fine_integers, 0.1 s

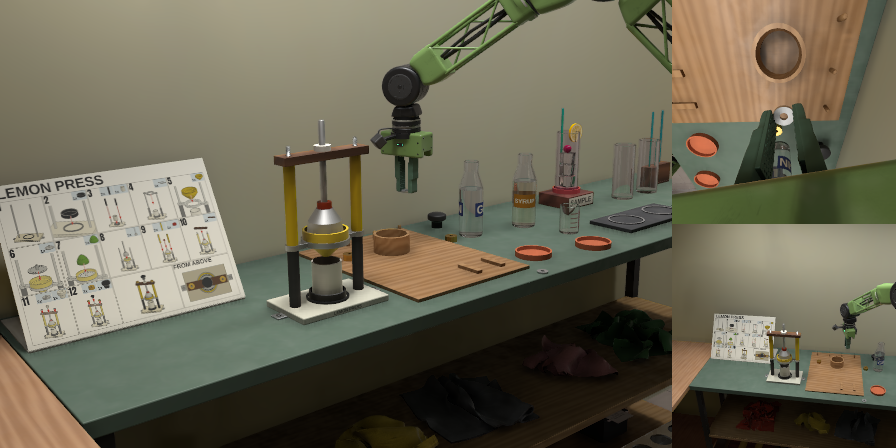R 931 -83 132, 0 0 -100, 91 -41 0, 21. Base. Camera 583 1677 536, 27 -93 -25, -96 -27 -3
93073,-8296,13232,26369,17064,34,2113,0,0,0

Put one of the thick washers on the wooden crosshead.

93356,-6013,18096,26082,17485,48,1822,-1,5,0
